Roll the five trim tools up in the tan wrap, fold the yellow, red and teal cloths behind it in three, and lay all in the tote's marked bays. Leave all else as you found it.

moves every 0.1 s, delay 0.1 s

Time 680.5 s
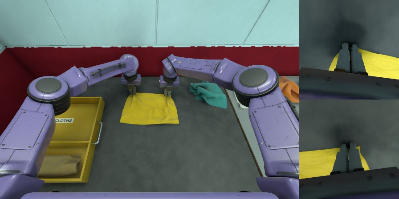C554 R524658372500600500600500501007e569568310 L476658375500600500600500501007e431578309 E500554

R498501501 L502502500
hold
hold
hold
R500496499502500500500 L500497499501500500500
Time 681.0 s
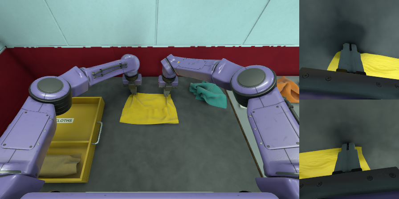C554 R523658372500600500600500501003e568568310 L477658375500600500600500501003e432578309 E500554

R500491498503500500500 L500492497502500500500
R501482496506500500500 L500483494505500500500
R501474493508500500500 L499474490508500500500e472479497
R500468491510500500500 L499469486510500500500
R500467488512500500500 L499467484512500500500
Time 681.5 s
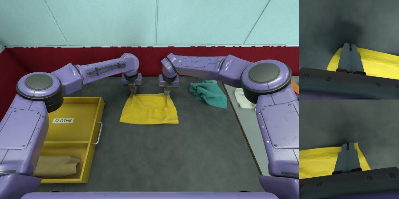C554 R523653370500600507600500501003e572564309 L477653372500600506600500501003e427574308 E500554

R500467483514500500500 L499468480514500500500
R500469478517500500500 L499469476517500501500
R500472471520500500500e521456480 L499472470520500501500e465470484
R500476465523500500500e516456478 L498476465523501501500
R500483461523500500500e511460479 L498483462523501500500
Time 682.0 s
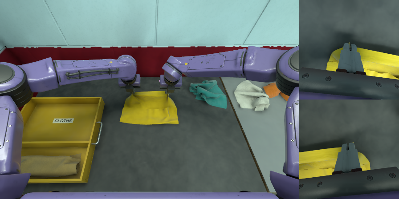C554 R523641363500596528600500500003e581549304 L477641364499596528600500501003e414562304 E500554

R499490459523500500500e506469483 L499490461523501500500
R499495460522500500500 L499495461523500500500
R500498461523500500500 L500498461523500500500
R500502463523500500500 L499502463524500500500
R500508465524500500500 L499507465524500500500e499510502
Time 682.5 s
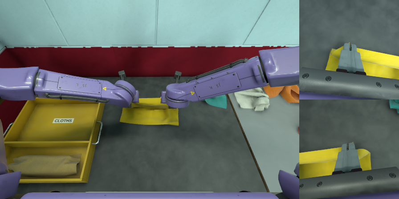C554 R524637350500584554600499501003e584537297 L477637351499584554600500501003e404556298 E500554

R500514469524500500500 L499515468523500500500e504521507
R499520473523500500500 L499521472522500500500
R499524477520500500500 L499524477519500500500
R499525480516500500500 L499525480516500500500
R500523484512500500500 L499523484512500500500
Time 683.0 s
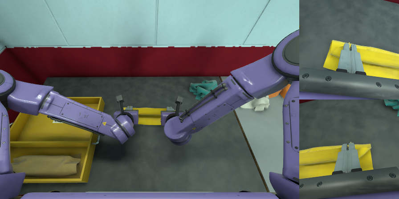C554 R524643337500562578600500501003e572539301 L477643338500562578600500501003e406563300 E500554

R500519487509500500500 L499520488509500500500
R501513492 L499513493506500501500
L499508496
hold
hold
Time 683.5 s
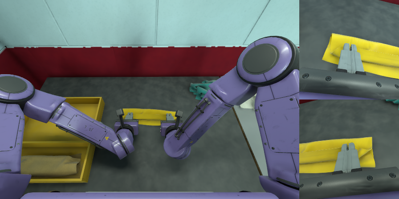C554 R523649332499554584600500501003e561546305 L477649334500554584600499500003e410571303 E500554

R500501501
hold
R501501501500501500514 L498501502500499501514
R504500501 L496501501
R507500500500501500521 L493500501500500501530
R509499499 L491499500
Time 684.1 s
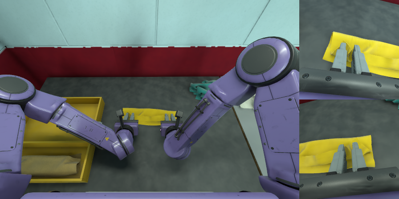C554 R524649332499554584600501501017e561546305 L476649334500554584600500500017e410571303 E500554

R510498498 L490498499499500500500
R510497498498500499500 L491497497498500500500e490495495
R508496497496500499504 L494497495495500500503e489495494
R507495495492500499500e522487494 L496495493492500500500e489489495
R505494493487500500500e529484490 L496494491488500500500e489484492
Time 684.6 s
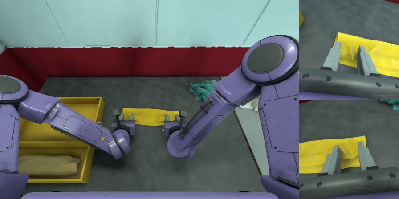C554 R527649332500555583600500500038e564545305 L473649333500555583600500500037e407570301 E500554

R505492491483500500500 L497492489484500500500e488478491
R504492489479500500503 L497491488481500500504e487475489
R503491488477500500500 L498491487479500500500e486475488
R503490487475500501500 L498490486477500500500e487474487
R502490487475500501500 L498490485477500500500e488478487
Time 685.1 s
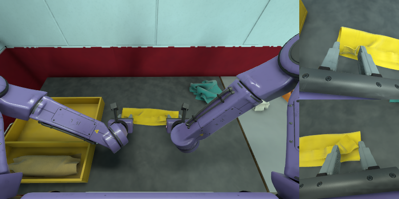C554 R529646329501572569600499500041e577538300 L471646329500571570600500500041e402562298 E500554

R501490487476500501503 L499489485478500500503e490480488
R501490488478500501500 L499490486480500500500e490485489
R500491489480500501500 L500491488482500499500
R500492492485500501500 L500493491486500499500
R500495494489500501500 L500495494489500500500
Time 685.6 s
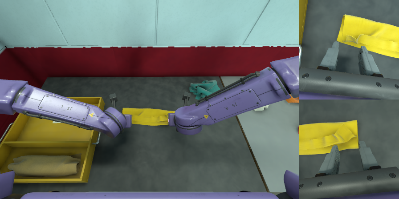C554 R530642324500590544600499500044e588532293 L471642324500588548600500500044e397554293 E500554

R500497496 L500497496
R500499498496500500503
L500499499499500500500
hold
hold
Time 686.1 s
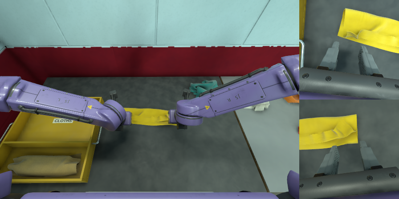C554 R530641322500594535600500500047e590532291 L471641322500592539600500500044e397552292 E500554

hold
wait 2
L500500500500499500500
L499500500500498500500
L499500501499496499500
L500501501499495499500
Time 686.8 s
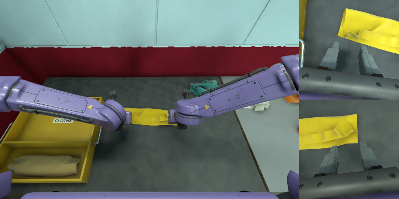C554 R530641322500594534600500500047e590532291 L471641322500592539600500501044e397552292 E500554

L500501502498493499500
L500500502498491498500
L500500503498489498500
L500500503498487497500
L500501503497486497500
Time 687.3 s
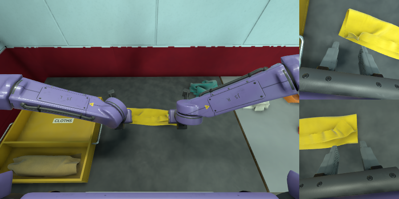C554 R530641322500594534600500500047e590532291 L471641323498593537599498512044e398552293 E500554

L499501503497484497497e504501503
L499501503496483497500
L500501503496481496500
L500500504496480496500
L500500504496478496500
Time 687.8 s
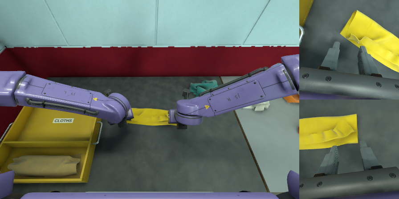C554 R530641322500594534600500500047e590532291 L470641324494595531594494534041e400551294 E500554

L500500504496477496500
L500501504495477495500e505500503
L500501504495476495500e504501503
L500502504495476495497e503502503
L500502504495475495500e504501503
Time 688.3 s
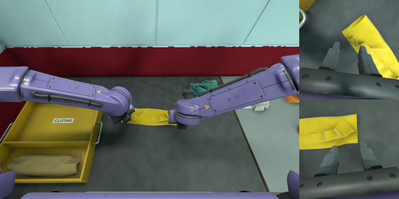C554 R530641322500594534600500500047e590532291 L470642326492597523578492562040e402551295 E500554

L501501504495475495500
L501501505495475495500
L501501505495476495500
L501501504495476495500
L501501504495477495500
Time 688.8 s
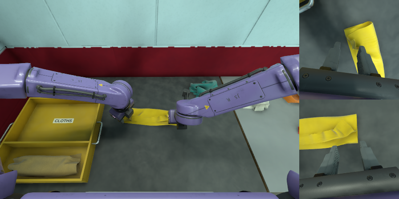C554 R530641322500594534600500500047e590532291 L471643327492599514553492584038e404551296 E500554

L501501504496478496500e501502501
L501502504496479496500
L501502504496480496500
L501502504496481496497
L501502503496483496500
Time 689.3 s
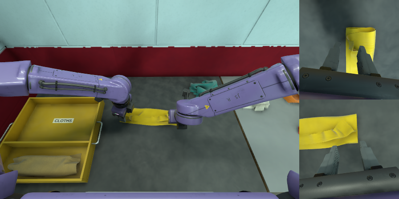C554 R530641322500594534600500500047e590532291 L471643329495600506526495596038e404551297 E500554

L501502503497485497500
L501502502497487497500
L500502502498488498500
L500502502498490498500
L500502502499492499500
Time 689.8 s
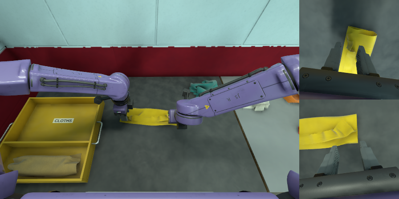C554 R530641322500594534600500500047e590532291 L471644330499600501507499600035e404551297 E500554

L501502502499494499500
L501503501499496499500
L500507500e499508502
L500512500
L500519500
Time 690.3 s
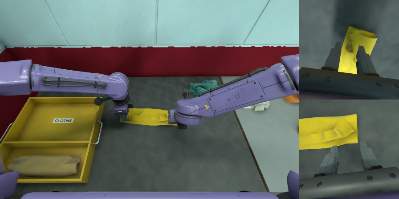C554 R530641322500594534600500500047e590532291 L471645330500600500500500600035e405552297 E500554

L500524500
L500524499
L500520500
L500513500
hold
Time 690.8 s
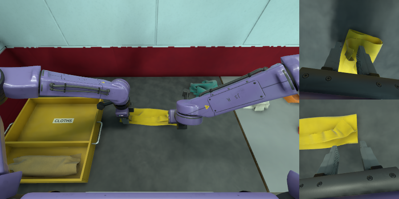C554 R530641322500594534600500500047e590532291 L472654330500600500500500600035e406556299 E500554

hold
L500501499500500500490
L500500499
hold
hold
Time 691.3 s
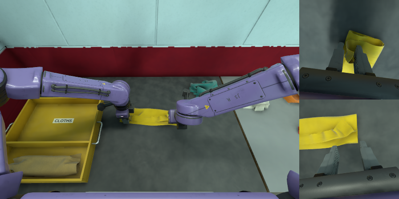C554 R530641322500594534600500500047e590532291 L471655330500600500500500600025e406557300 E500554

L500500499500500500492
hold
L500500498500500500491
L500499497
L500499497500500500495
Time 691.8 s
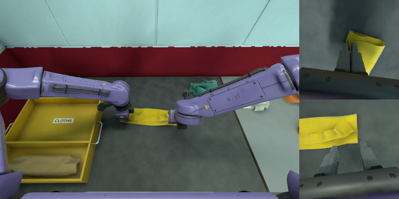C554 R530641322500594534600500500047e590532291 L471655330500600500500500600007e406557300 E500554

L500499497
L500500498
hold
hold
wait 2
L499499499504500500500
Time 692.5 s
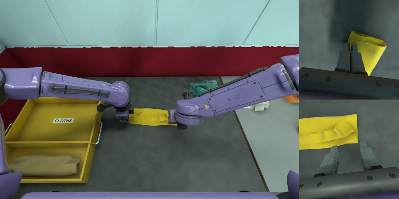C554 R530641322500594534600500500047e590532291 L471655329500600500500500600006e406556299 E500554

L499498499508500500500e496498497
L498497498515500500500
L497496498520500500500
L497496497524500500500
L497496497525500500500e495492495
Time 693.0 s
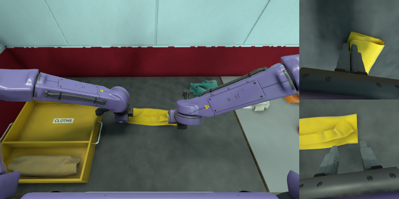C554 R530641322500594534600500500047e590532291 L471654329500599516500484599006e404555298 E500554

L497497496525500500500e496497497
L497497497524500500500e497503499
L497498497524500500500
L497498497524500500500
L498499497523500500500
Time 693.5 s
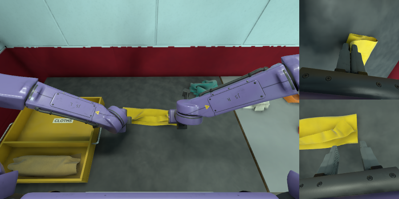C554 R530641322500594534600500500047e590532291 L469653327499589546500454589006e403553297 E500554

L498498497521500499500
L499499497517500499500
L499499498513500499500
L499499498
hold
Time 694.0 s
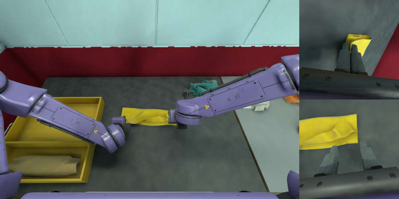C554 R530641322500594534600500500047e590532291 L469653326500575567499433575006e405558299 E500554

hold
L500500500
hold
hold
hold
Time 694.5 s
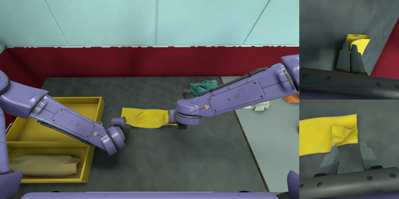C554 R530641322500594534600500500047e590532291 L468652326500573568499432573006e405559299 E500554

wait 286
R498500502499502500500
R495501506497505499497
R491503511493509498500
R486505516490513497500
R482506520488516497500
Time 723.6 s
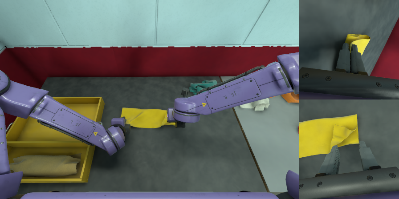C554 R529641324502595532600499496044e588532293 L468652326500573568499432573006e405559299 E500554

R479507521486518497500
R478506521486518497500
R479506519487517497500
R483504516489514498497
R486503512492511498500
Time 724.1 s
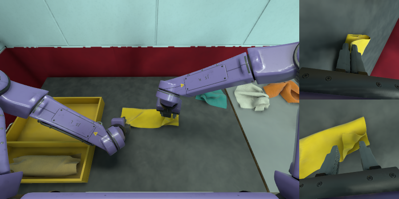C554 R522644332512598513596492475044e578539300 L468652326500573568499432573006e405559299 E500554

R492502507495507499500
hold
hold
hold
hold
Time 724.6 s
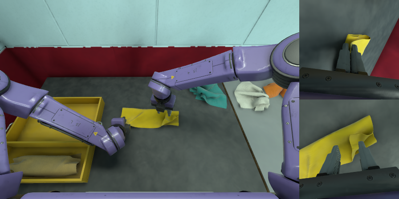C554 R518645335515599504593488466041e573543303 L468652326500573568499432573006e405559299 E500554

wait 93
R501501500498500498500
R501502499496500495500
R502504498493501490500
R503506497491501486500
R504507496489501484500
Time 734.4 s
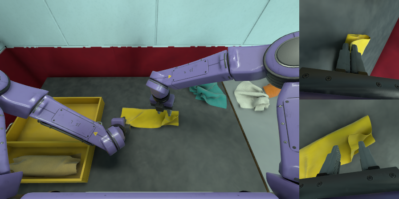C554 R519645334520598500592481466041e570543304 L468652326500573568499432573006e405559299 E500554

R504508496488501483500
R503509496490501485500
R502509497492501488500
R501510498495501493500
R502511498
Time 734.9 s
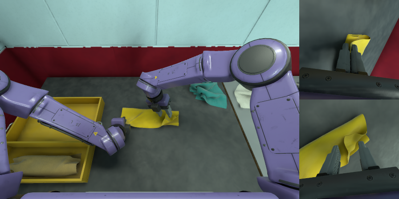C554 R520649333539591487586459469041e557548306 L469652326500573568499432573006e405559299 E500554

R502510499
R503509499
R504506499
R505503498
R508501497
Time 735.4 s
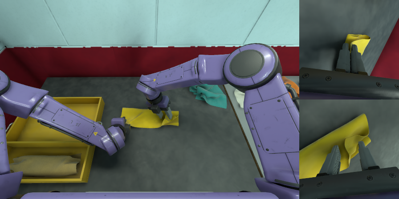C554 R521652333541590485585457469041e555551307 L468652326500573568499432573006e405559299 E500554

R510500496
R510500497
R508500497
R505500498
hold
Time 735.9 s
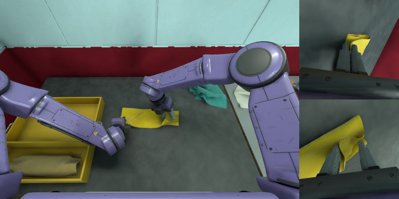C554 R524652332541590485585457469041e558550307 L468652326500573568499432573006e405559299 E500554

hold
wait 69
R502500499
R505499498
R507499497
R508498497500500500493
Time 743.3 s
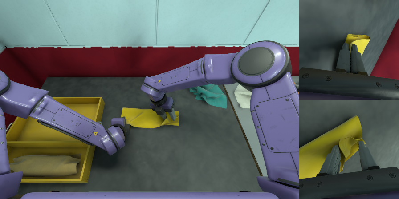C554 R525652331541590485585457469041e559550306 L469652326500573568499432573006e405559299 E500554

R507498498
R505498499500500500494
R503498499500500501500
R502498499501500502494
R501498499
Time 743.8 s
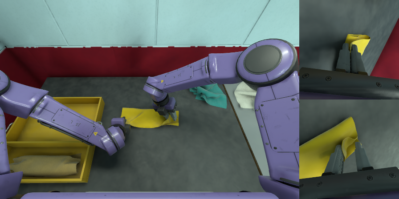C554 R528652330540590485585457469022e561548306 L468652326500573568499432573006e405559299 E500554

R500498500501500502493e503495498
R499498500501500503500
R499498500501500504494
R498499501502500504500
R498499501502500505495
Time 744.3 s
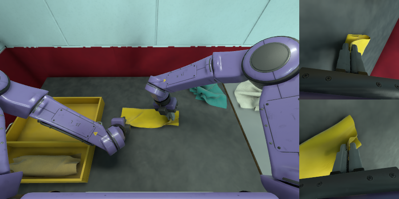C554 R528651330537592487586461469008e563547306 L469652326500573568499432573006e405559299 E500554

R498500501
R498500501501500504500
hold
R499500500
hold
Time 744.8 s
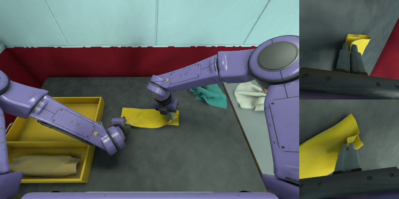C554 R527651331532594488588465468002e566546305 L468652326500573568499432573006e405559299 E500554

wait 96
R501500500501501501500
R501500499502502502500
R502499499503504505500
R502499498504506508500
R503499498505509511500
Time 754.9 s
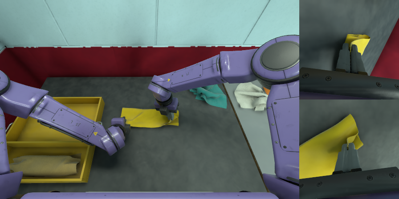C554 R527651330530595489588468466002e568546305 L469652326500573568499432573006e405559299 E500554

R503499497506511513500
R504499497507512514500
R504499497508513515500
R503499497509514516500
R503498496509514516500
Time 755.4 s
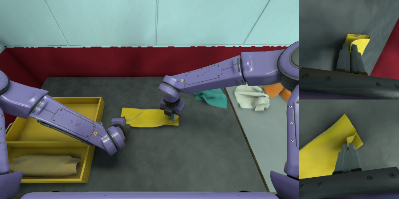C554 R528651330513599494587486452002e581545302 L468652326500573568499432573006e405559299 E500554

R502498497509513515500
R502499497509513514500
R501499497509512512500
R501500496509512511500
R501501496510513511500
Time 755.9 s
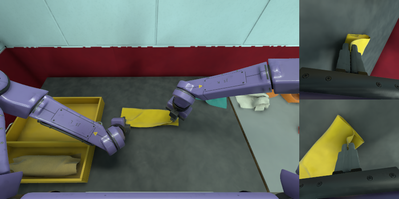C554 R529650329493600506577509437002e594546297 L468652326500573568499432573006e405559299 E500554

R501502495511514511500
R501502495513515511500
R501502495514515510500
R500502495515516510500
R501502494515516510500
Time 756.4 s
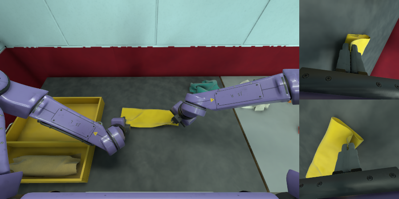C554 R530651327482595524562530427002e602547292 L468652326500573568499432573006e405559299 E500554

R501502494515517510500
R501502495515516510500e522533492
R501502496515515509500e522538492
R501501497514514508500e519540492
R501501497513512507500e515535493
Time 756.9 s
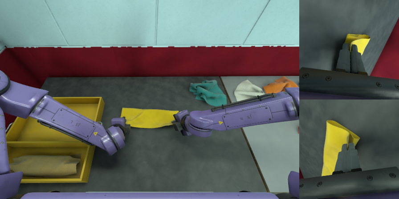C554 R530652325478586546541551424002e610557289 L468652326500573568499432573006e405559299 E500554

R501500497511511506500e511530494
R501500498508508504500
R500500498506506503500e505518497
hold
hold
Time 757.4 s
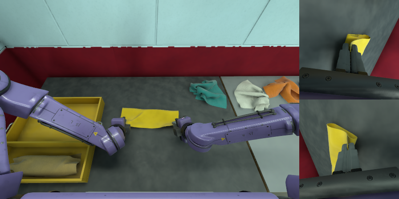C554 R531652324479577560526563427002e615568287 L468652326500573568499432573006e405559299 E500554

hold
hold
hold
R501500502e502502498 L500500501501500500500
R501500505e503504497 L500500502502500500500
R501500508e504507496 L499500504503500500500
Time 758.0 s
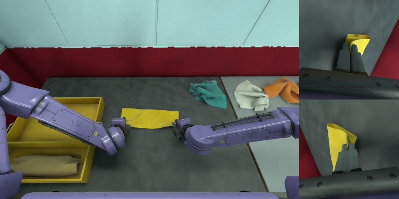C554 R531653323479576561525565428002e615570287 L468653326500573568499432573006e405559299 E500554

R501500510e504508496 L499500504504500500500
R500500510e503507497 L498501505
R500500509e503506498 L499501504503500500500
Re502505497
hold
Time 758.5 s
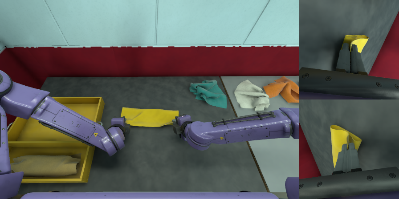C554 R531652327479576561525565428002e616572286 L468652328500570571499429570006e405560300 E500554

hold
hold
R500500500
hold
R500500500500500500510 L499500500500500500510
R500499500500500500507
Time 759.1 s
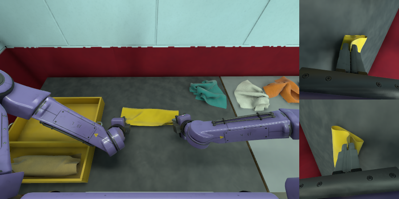C554 R531653328479576561525565428002e617573285 L468653328500570572499428570006e405560300 E500554

R500499499500500500509e502505497 L500499499500500500507
R501498498e504508494 L500498498
R501498497500500500507e506508493 L500497497500500500507
R502497496e504505494 L500497496
R502496495500500500503e504501495 L500496495500500500504
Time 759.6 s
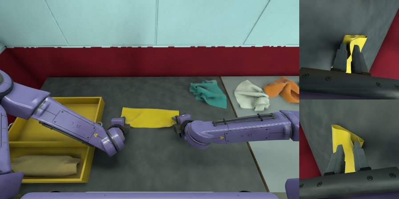C554 R531652327479576561525565428022e618574284 L468652328500570572499428570021e405560300 E500554

R502495493497499498500e503496497 L500495492499500500500
R503493490495498496503 L500492489498500500504
R504491486491496494500 L500490484496500500500
R505489484488494492504 L500489481495500500503
R505490484488494492500 L500490481494500500500e492493494
